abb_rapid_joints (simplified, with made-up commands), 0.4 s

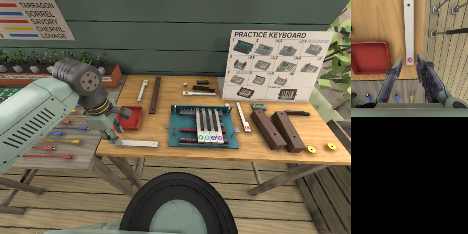R joints -109 100 73 131 71 95 68, 482 223 65, 0 -1 -100, -100 4 0, 35. Torso joints 573. Base. Camera 231 3 496, 62 2 -78, 4 -100 0
MoveAbsJ [-109.0,100.1,73.4,131.2,70.7,95.1,67.8], v10, fine, tool0;
g_MoveTo 34.7;
Set_torso [573.5];
Set_base [0.0,0.0,0.0];

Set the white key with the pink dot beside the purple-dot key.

MoveAbsJ [-109.3,100.0,74.7,131.1,72.5,94.7,66.9], v30, fine, tool0;
Set_base [0.0,-0.2,0.0];
